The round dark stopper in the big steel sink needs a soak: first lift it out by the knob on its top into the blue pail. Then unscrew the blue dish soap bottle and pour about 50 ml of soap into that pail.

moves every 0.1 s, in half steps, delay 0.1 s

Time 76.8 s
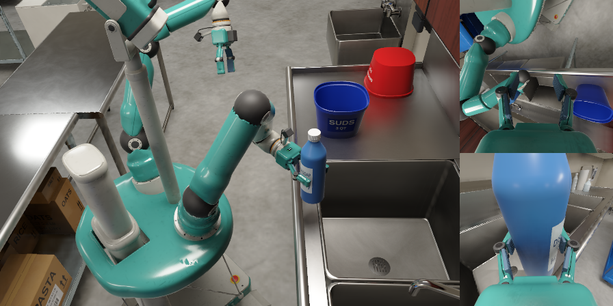C543 R545707445568507427427499432068e501643446 L481668537502589454545540580064e416640539

R488500605496452499500 L513500506518558475500
R486502605496452499500 L513498506518560475500
R484502608496452499500 L515496508519560477500
R482504608496452499500 L516496510519560479500
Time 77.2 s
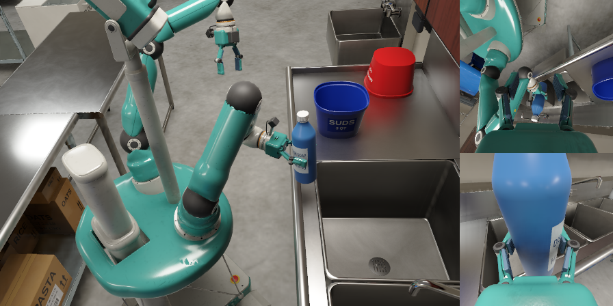C543 R542707468589504455455498411068e496643456 L484669538501594466581519555064e420640537

R480504608495454497500 L518498509517560479500
R476504609495452497500 L518496509517560479500
R475504611496452499500 L520494511517560481500
R472504610496452499500 L522494511519562481500
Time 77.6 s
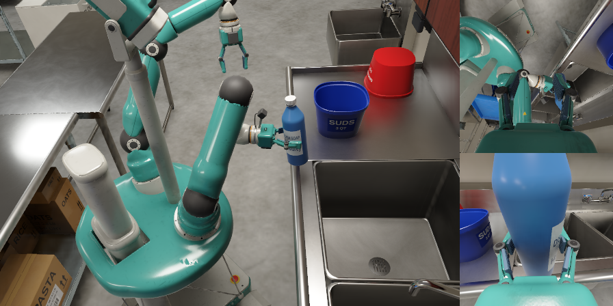C543 R537708491599501487487495401068e491644465 L488668541503597478599501516064e423641535

R470504610496452499500 L524496512518562483500
R466506608496452499500 L524496512518562483500
R462506609497452496500 L526496514518562483500
R462506609497452496500 L526494514520562485500
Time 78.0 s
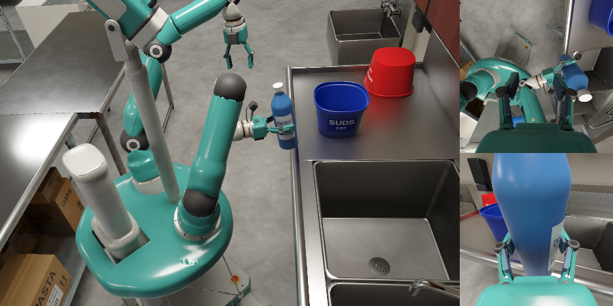C543 R531710514598500521521492402068e487645471 L494668544507599489595490470064e427641533

R460506609496452499500 L526494514520562487500
R458506610496450499500 L528492514518562487500
R457506604497452496500 L528492512518560487500
R460506595497456496500 L526492512518556487500
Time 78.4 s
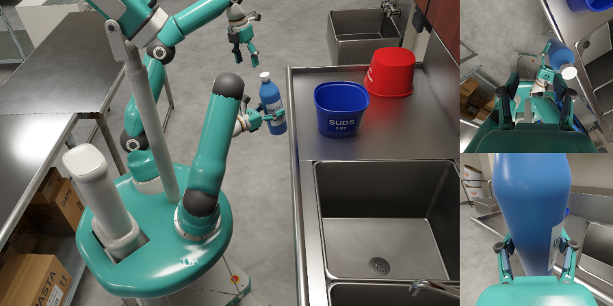C543 R522711537585498553553490416068e485647476 L500667547514599498570488430064e430643532

R467504576498464498500 L522494509515544490500
R475502550498476498500 L513494506509530495500
R486500526498486498500 L507496503506516497500
hold
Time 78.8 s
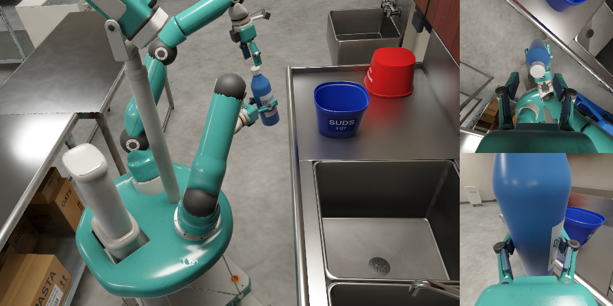C543 R515712551571498570570487429068e486650479 L504666549519598502547492412064e431643532

R500496502
hold
hold
hold
